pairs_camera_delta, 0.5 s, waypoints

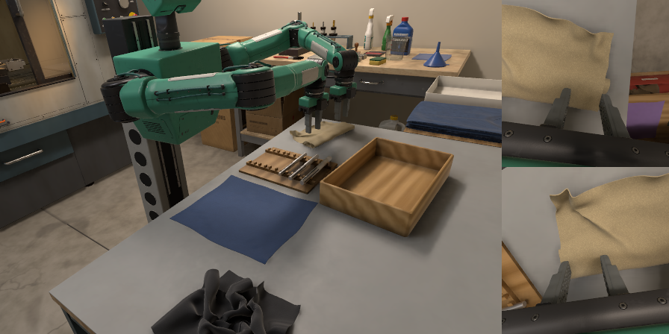R 228 -144 1191, 6 88 47, 76 -35 55, 41. L 358 -206 1287, 6 88 47, 75 -35 55, 40. Base. Camera 514, -6 -88 -48

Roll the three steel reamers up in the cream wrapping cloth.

R: position x=-3 y=+11 z=+11 | L: position x=-3 y=+11 z=+11 | base forward=+0 left=+0 turn_left=+0.0
